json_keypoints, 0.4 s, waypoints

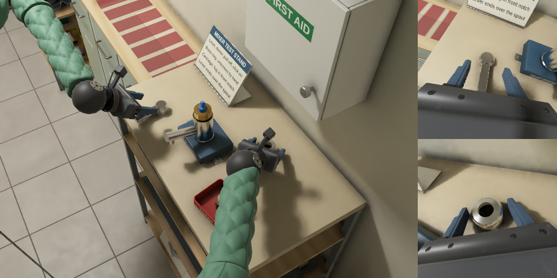R 926 176 17, 53 63 -57, 76 -65 0, 79. L 606 377 66, 69 33 -65, 43 -90 0, 65. Base. Camera 605 -571 1090, 12 60 -79, 98 -21 -1
{"right": {"points": [861.9, 100.9, 85.2, 888.3, 207.9, 16.8, 963.5, 144.2, 17.1]}, "left": {"points": [523.8, 337.2, 143.9, 624.8, 338.7, 66.4, 587.8, 415.3, 66.3]}, "base": [0.0, 0.0, 0.000]}

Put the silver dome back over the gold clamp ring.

{"right": {"points": [861.3, 100.4, 85.2, 903.0, 194.5, 16.9, 947.7, 156.6, 17.1]}, "left": {"points": [524.0, 337.1, 144.0, 625.0, 338.6, 66.4, 588.0, 415.2, 66.4]}}
